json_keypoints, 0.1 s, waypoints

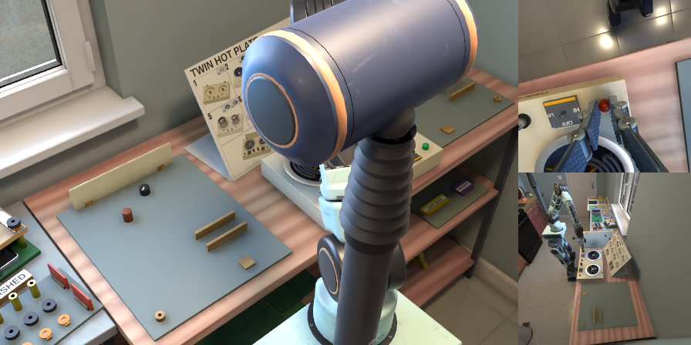R 353 -283 85, 0 -1 -100, 1 100 -1, 16. Base. Camera -345 502 1085, 58 -47 -67, -64 -77 -1
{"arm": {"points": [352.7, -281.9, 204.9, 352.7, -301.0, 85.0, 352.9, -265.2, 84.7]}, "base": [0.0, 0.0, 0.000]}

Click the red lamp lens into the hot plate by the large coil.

{"arm": {"points": [352.7, -283.2, 184.9, 352.7, -293.3, 64.8, 352.9, -272.9, 64.9]}, "base": [-0.1, 0.0, 0.001]}
